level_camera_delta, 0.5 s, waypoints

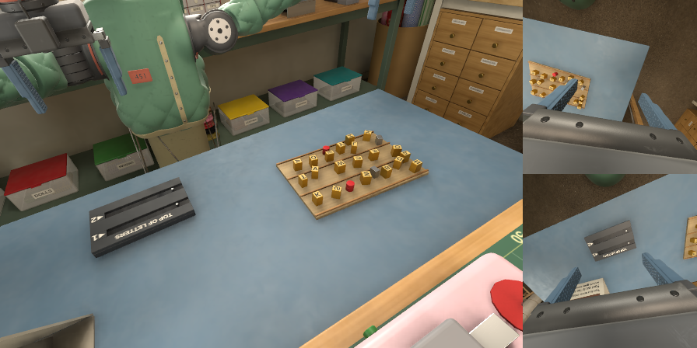R -299 170 405, 0 100 0, 93 0 36, 110. L 303 173 761, -5 100 -3, 90 6 44, 110. Camera 442, -6 66 75, 100 8 0

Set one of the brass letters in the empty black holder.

R500500500500500500500 L519558512496492509500
